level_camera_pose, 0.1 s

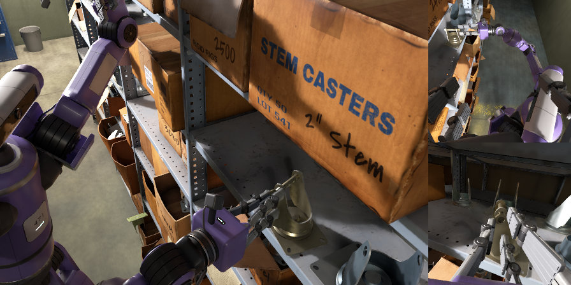R 105 546 523, 73 8 68, 67 5 -74, 16. L -292 264 824, 31 61 -73, -73 -34 -59, 128. Camera 643, 0 60 80, 100 0 0
R526636381573508568567505426016 L427566456531561427427466441128

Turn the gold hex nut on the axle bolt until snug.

R526637381573508567567505426028
